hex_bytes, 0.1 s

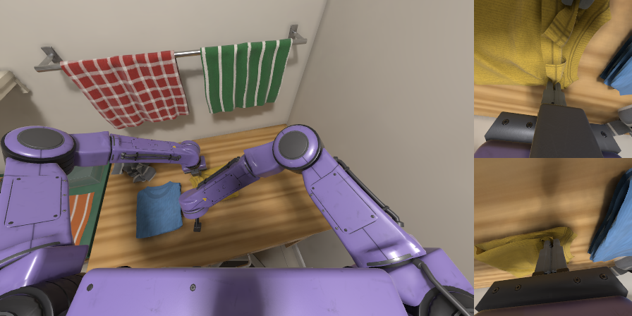R -151 669 265, -10 90 42, -97 0 -24, 5. L -184 671 396, -5 98 21, -97 0 -24, 3. Base. Head 0 54. Camera 1508, 0 81 58, 100 0 0

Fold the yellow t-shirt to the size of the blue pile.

80282580D800800800D14802824817800800800CEA800800800800800
